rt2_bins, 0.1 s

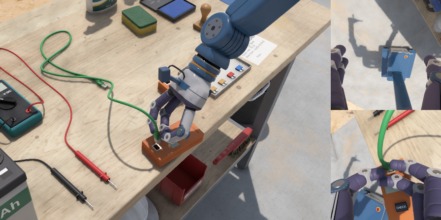R 655 -273 61, 49 44 -76, 36 -89 -28, 0, tips 0 -10 132, 12 13 134, -12 -6 125. L 660 225 215, 0 0 -100, 0 -100 0, 126, tips 0 75 145, 12 -74 147, -12 -74 147. Camera 736 214 663, -12 -68 -73, -99 7 10

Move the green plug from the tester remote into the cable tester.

0 128 128 127 128 127 130 255 128 128 128 128 128 128 128 128 128 128 128 128 128 128 128 0 128 128 128 128 128 128 128 128 128
